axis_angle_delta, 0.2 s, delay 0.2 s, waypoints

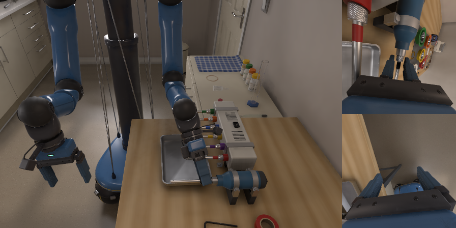R 653 -212 956, 21 13 -97, -21 -96 -18, 94. L 728 178 934, 75 11 -65, 66 -13 74, 27. Camera 1108 -27 1520, -76 19 -62, 23 97 1

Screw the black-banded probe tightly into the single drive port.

right position: 0.0 0.0 0.0
left position: 0.0 0.0 0.0; rotation: 0.22 0.97 -0.10 3.5; gripper: 0.0
